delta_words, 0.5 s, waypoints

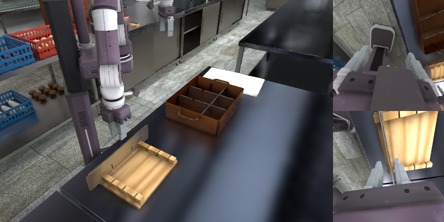R -166 531 620, 0 100 0, 84 0 -55, 30. L -1 348 1216, 0 100 0, 38 0 -93, 94. Base. Camera 685, 0 57 82, 100 -1 0

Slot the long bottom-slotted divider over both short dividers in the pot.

R right 1 down 101 away 2 tipaway 0 close 7 L right 0 B500500500
